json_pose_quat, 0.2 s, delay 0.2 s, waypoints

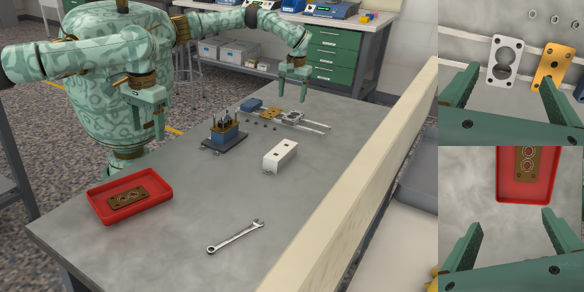R 451 -243 212, 0 0 -100, -100 -4 0, 74. L 520 381 116, -1 -1 -100, -100 -4 1, 75. Base. Camera 1075 -732 629, -54 67 -51, 78 63 0
{"right": {"position": [0.451, -0.243, 0.212], "rotation": [0.000, -0.720, 0.694, 0.000], "gripper": 0.074}, "left": {"position": [0.520, 0.381, 0.116], "rotation": [0.006, 0.722, -0.692, 0.001], "gripper": 0.075}, "base": [0.000, 0.000, 0.000]}

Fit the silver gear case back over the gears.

{"right": {"position": [0.450, -0.244, 0.211], "rotation": [0.002, -0.722, 0.692, -0.001]}, "left": {"position": [0.527, 0.398, 0.064], "rotation": [0.007, 0.717, -0.697, 0.000]}, "base": [0.000, 0.001, -0.001]}
